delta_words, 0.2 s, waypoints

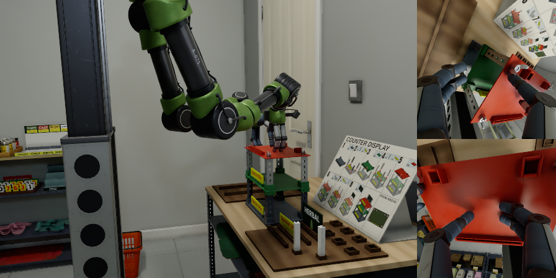R 235 215 1295, -2 99 16, 19 16 -97, 42, tips 0 -30 145, 12 29 147, -12 29 147. L 233 237 1454, 27 90 -34, 55 -44 -71, 69, tips 0 45 145, 12 -41 147, -12 -41 146. Base. Camera 474, 0 14 99, 100 3 0

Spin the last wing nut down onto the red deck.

R left 1 down 15 near 1 tipaway 1 open 10t500500500i500507503m500513503 L right 15 down 1 away 19 tipaway 0 close 4t500496501i500500500m500499500 B500500500
